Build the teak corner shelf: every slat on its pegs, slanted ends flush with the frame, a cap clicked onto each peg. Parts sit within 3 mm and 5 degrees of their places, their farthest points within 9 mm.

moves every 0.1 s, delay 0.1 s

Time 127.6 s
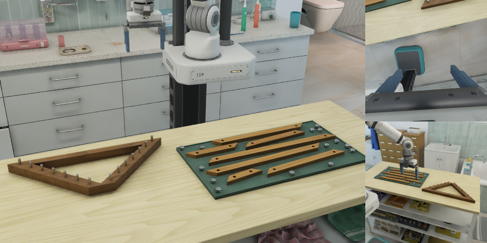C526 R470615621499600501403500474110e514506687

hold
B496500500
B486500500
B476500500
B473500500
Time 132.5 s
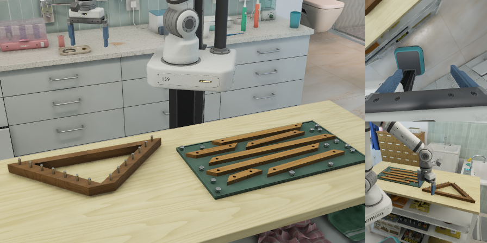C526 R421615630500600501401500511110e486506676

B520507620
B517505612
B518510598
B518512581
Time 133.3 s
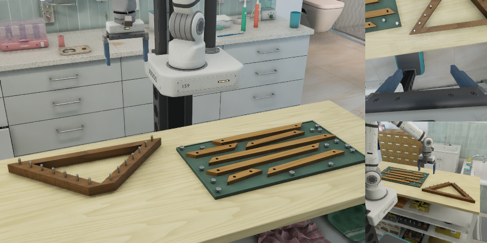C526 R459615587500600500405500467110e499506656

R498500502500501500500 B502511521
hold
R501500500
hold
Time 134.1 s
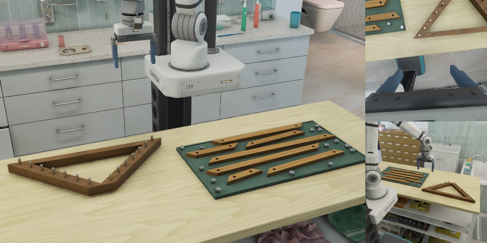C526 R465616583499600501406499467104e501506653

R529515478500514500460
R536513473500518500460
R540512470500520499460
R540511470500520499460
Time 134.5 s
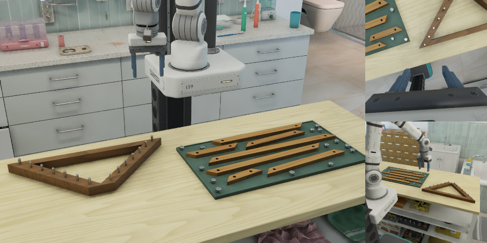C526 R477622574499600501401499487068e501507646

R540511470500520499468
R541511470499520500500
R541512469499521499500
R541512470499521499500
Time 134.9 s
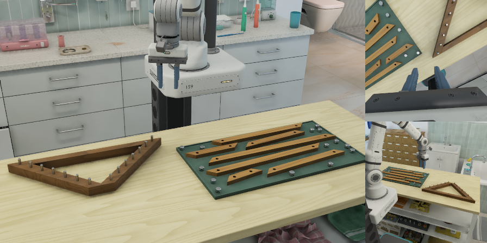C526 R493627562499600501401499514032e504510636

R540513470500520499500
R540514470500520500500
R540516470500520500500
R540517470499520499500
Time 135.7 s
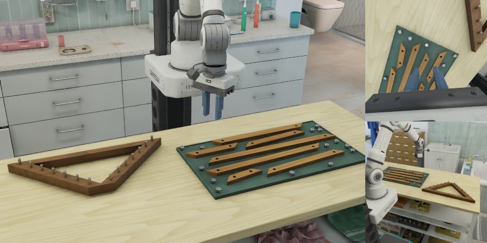C526 R525640538500600501424499565031e515522612

R538533472499519500500
R534539474499517499500
R530544478499515499500
R522546483499511500500
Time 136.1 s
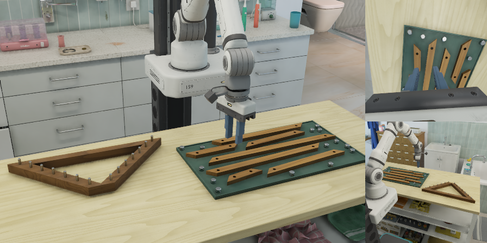C526 R540654527500600500443500582031e524535599

R514544489499508500500
R507535494
R502524497
R500512499500500500500
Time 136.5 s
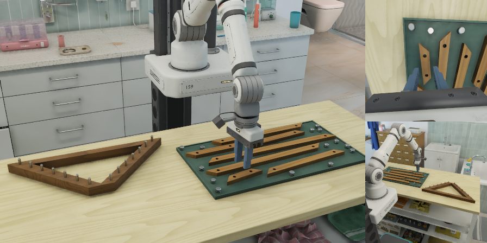C526 R545671523500600500451500587031e529547590

hold
hold
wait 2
R502507501
R503513502
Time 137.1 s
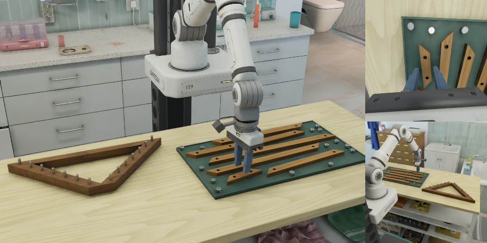C526 R545673523499600500451500587031e529549589

R502517502
R500514500
R500511500
R500508500
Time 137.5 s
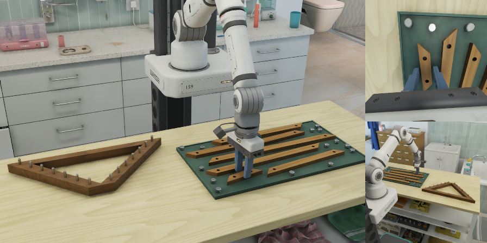C526 R546678523499600500451500587031e530552587

hold
hold
hold
hold
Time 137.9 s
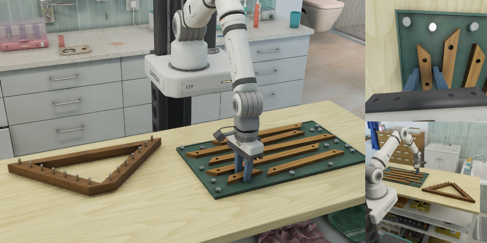C526 R546680523499600500451500587031e530554586

R500500500500500500469
hold
hold
hold
hold
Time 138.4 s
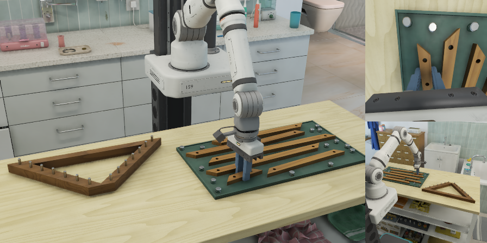C526 R546680523499600500451500587023e530554586

hold
R499490500500499500500
R496482500500497500500
R489479499500491500500
R483484499500486500500
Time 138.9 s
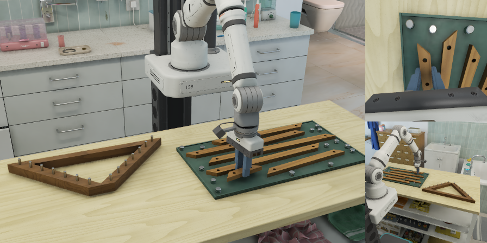C526 R545676523499600500448500586023e530551587

R479487497500482500500
R477489497500481500500
R475491496500480500500
R475493496500479500500
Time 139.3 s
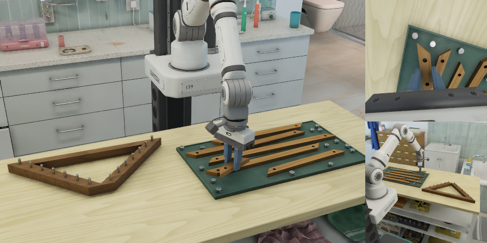C526 R537671522500600500429500571023e525548589

R476494496500479500500
R476495497500480500500
R476495497500480500500
R475496496500480500500
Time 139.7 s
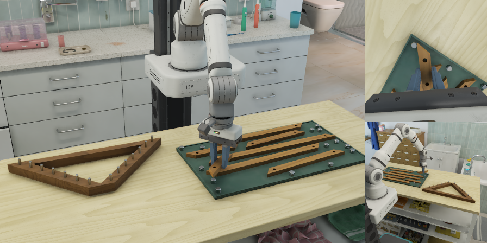C526 R527669520500600500412500548023e519546589

R476496496500479500500
R476496496499479500500
R476496497499480500500
R476497497500480501500
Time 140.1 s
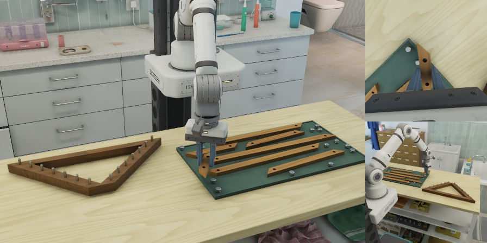C526 R517667519501600500402501521023e514546589

R476497496500480501500
R476498496500479500500
R476497497500480500500
R475497497500480500500
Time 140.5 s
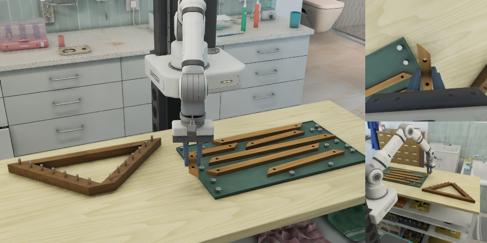C526 R508666518501600500400501492023e509546588

R476498496500480500500
R476499496500479500500
R476499497500479500500
R476498497500480500500
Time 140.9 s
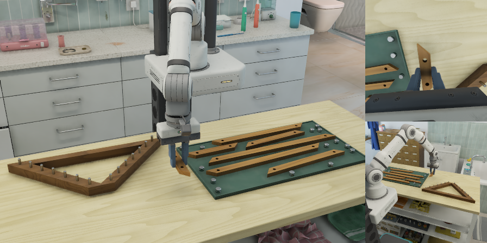C526 R498666516501600500406501465023e503547588

R476498497499480500500
R475498496499480501500
R476498496500479501500
R476499496500479500500
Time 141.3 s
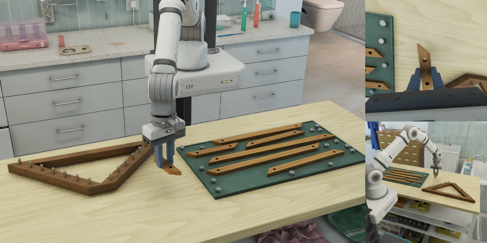C526 R488665515500600500420500440023e498548588

R476499497500480500500
R475499497500480500500
R476499497500480501500
R476500496500479500500
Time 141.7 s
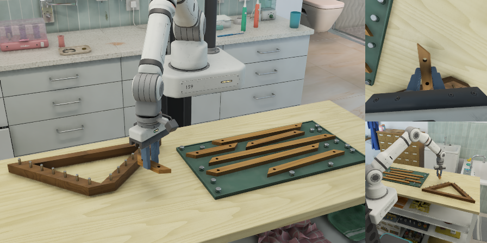C526 R479665513500600501440501420023e493550587

R476499496500479500500
R476499497499480500500
R476500497499480501500
R476500497500480500500
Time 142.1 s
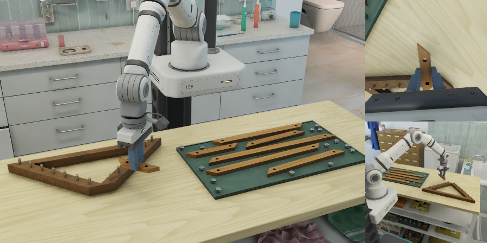C526 R469665512500600500465500406023e488553587

R475500496500479500500
R475500496500480500500
R476500497500480501500
R476500497500480501500
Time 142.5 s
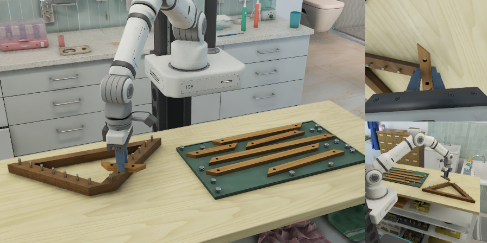C526 R459665511500600501492501400023e483556586

R476500496499479500500
R476502497500480500500
R478502497500481500500
R480502497500483500500
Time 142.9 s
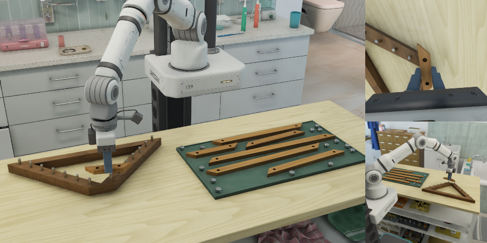C526 R450665509499600501520501402023e478560585

R485504497499488500500
R491505498499492500500
R496505500
R499502500
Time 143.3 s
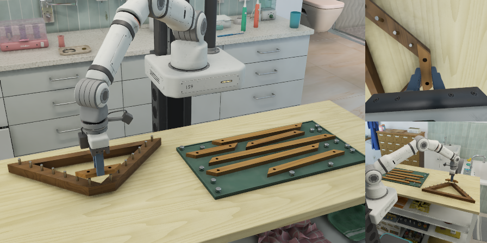C526 R444667508500600500536500407023e475564585

hold
hold
hold
R501501501500501502500
R502502501499501504500
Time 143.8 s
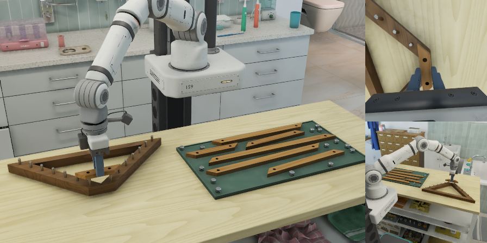C526 R444667508500600500536500407023e475564585

R502503501
R501504500
hold
R500502500
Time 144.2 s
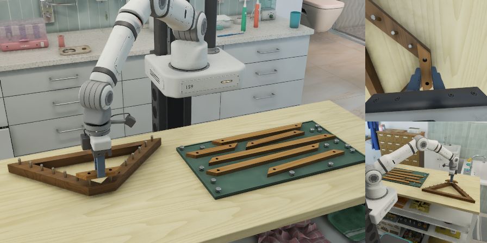C526 R445669508496600499535501406023e476563585

R501500500
R501501501
hold
R500501501
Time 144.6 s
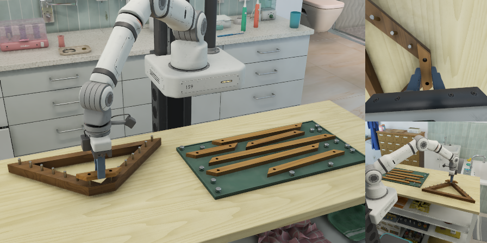C526 R445669508496600499535501406023e476563584

hold
R499502501
R500504500
R500506500
R500508500
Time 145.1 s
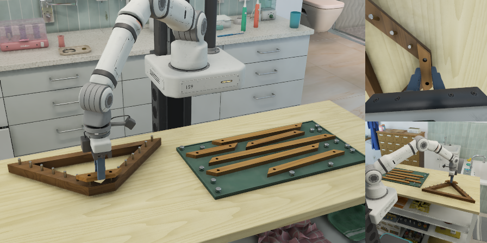C526 R445670509496600500535501406023e476564584

R500509500
R501508500
R501505500
hold
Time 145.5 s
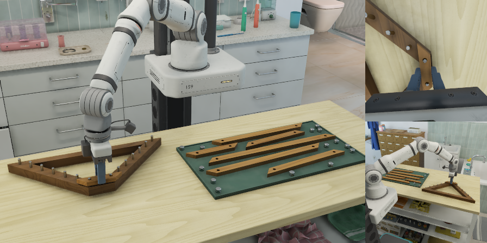C526 R445673509496600500535501406023e476566583

hold
R500502500
R499501499
hold
R500501499
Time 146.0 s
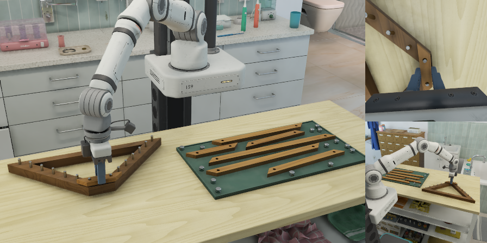C526 R445673509497600500535501406023e475566583

R501501499
R502501500
R502502501500501501500
R501502502
R500502502
R499503502499500500500
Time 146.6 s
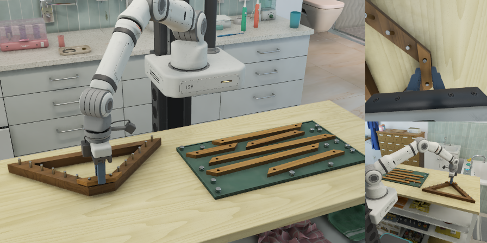C526 R445673508496600500535501406023e476566583

R499503501
R499503500500500501500
R500502500
R500501500
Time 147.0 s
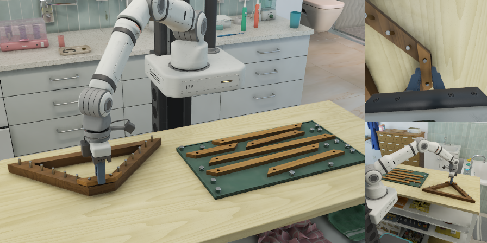C526 R445673509497600499534500406023e475566583

R500502500
hold
R500503500
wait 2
R500495500
R500487500
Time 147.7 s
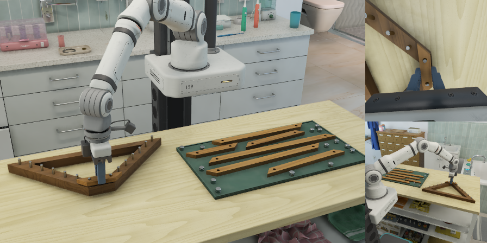C526 R445673509497600500534501406023e475566583

R501479500
R501478501
R500482500
R500487500
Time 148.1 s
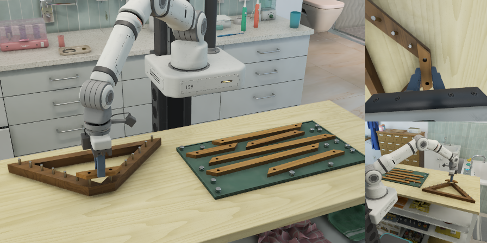C526 R445667509496600499534501406023e476562585

hold
R500497501
hold
hold
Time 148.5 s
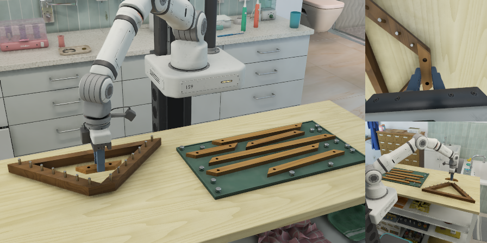C526 R445664509496600499534501406023e477560586

hold
R500508500
R500516499
R500516499
R500508499
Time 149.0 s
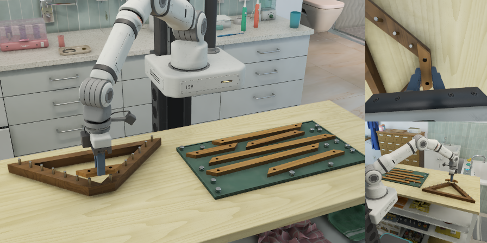C526 R445668509496600500534501406023e476562585

R500503500
hold
R500502500
hold
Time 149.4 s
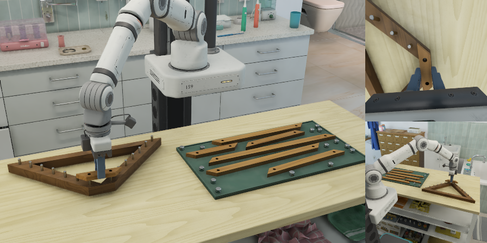C526 R445669508496600500535501406023e476564584

R501500501
R500500501
R500501501
R499502501
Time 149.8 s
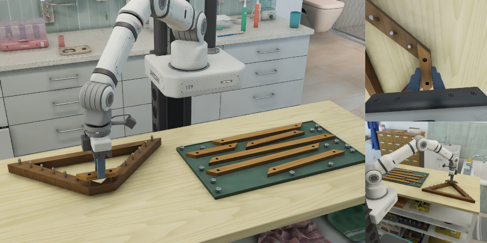C526 R445669509496600499534501406023e476563584

R500504500
R500506500
R500508500
R500509500
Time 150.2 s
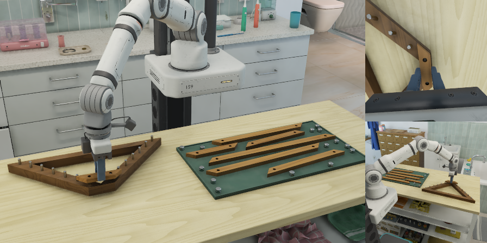C526 R445671509496600499534501406023e476564584

R500508500
R500505500
R500503500
hold
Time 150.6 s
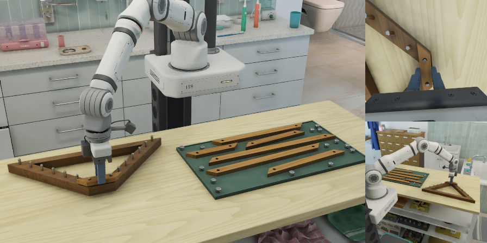C526 R445673509496600500534501406023e476566583

hold
R499502500
R499501499
R500501499499499501500
hold
R501501499
R502502500500501500500
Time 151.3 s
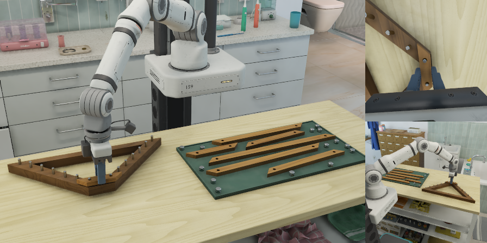C526 R445673508496600499535501406023e476566583

R501502501
R501503502
R500503502
R499503502
R499503501
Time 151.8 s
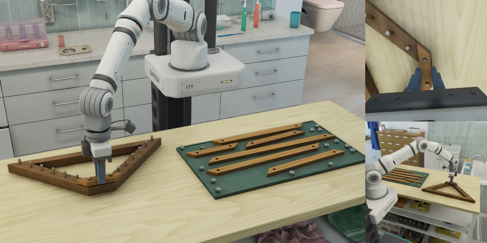C526 R445673508497600499535500406023e475566584

R499503500
hold
R500501500
R500502500
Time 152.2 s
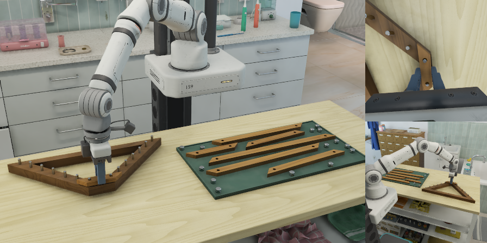C526 R445673509497600500534501406023e475566583

hold
R500503500
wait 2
R500503500500500501510
R500503500500500501508
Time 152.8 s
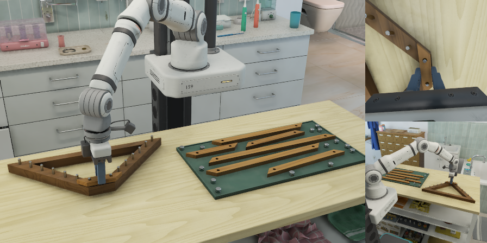C526 R445673509497600500534501406023e475566583

hold
hold
R500493501
R502484501
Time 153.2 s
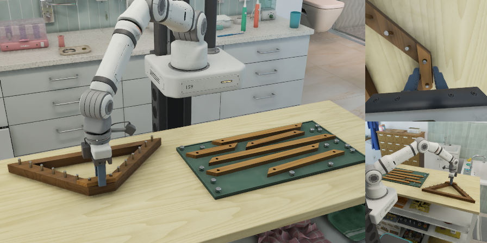C526 R445674509496600500535501406031e475567583

R510476505
R523472512500499500500
R537473520
R546477525500499500500
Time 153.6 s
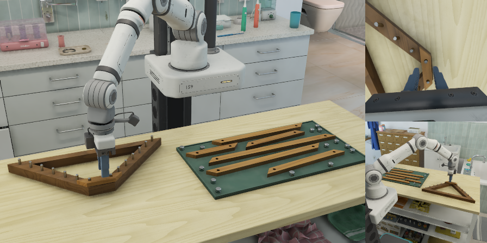C526 R449667510496600500535501406031e478559586

R551483527500499499500
R553487528
R554490529501499499500
R554492529501498500500
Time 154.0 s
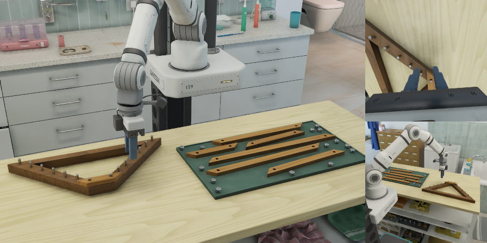C526 R468659521497600499536500407031e489543593

R554494529
R554495529500499499500
R554496529500499499500
R554497528501499499500
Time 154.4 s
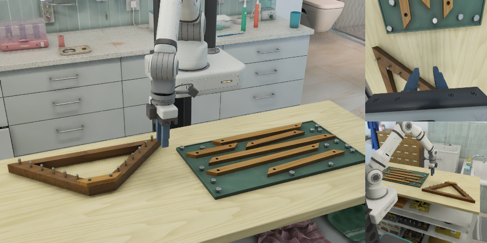C526 R490656532497600499538500407031e500533600

R554498528501499499500
R554500528501499499500
R554500529
R554501529500498499500
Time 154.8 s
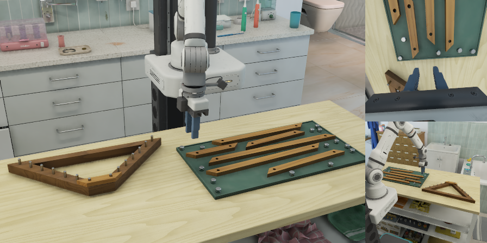C526 R512655543497600499539501408031e511527606

R554502529
R554503529
R554505528501499499500
R554506528
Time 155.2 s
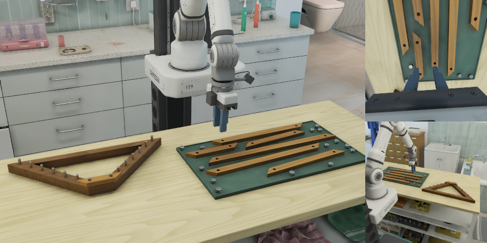C526 R533656555498600499541500409031e522524612

R554508528501499499500
R554509528500499499500
R553511528500498499500
R552514528
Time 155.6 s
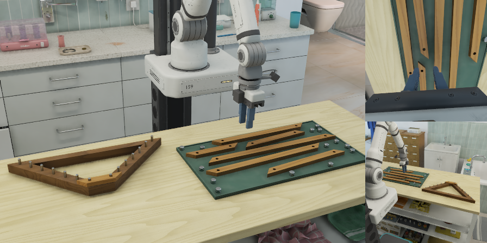C526 R555659566498600500542500409031e534524615

R548518526501499499500
R543523522501499499500
R532524516
R519522510
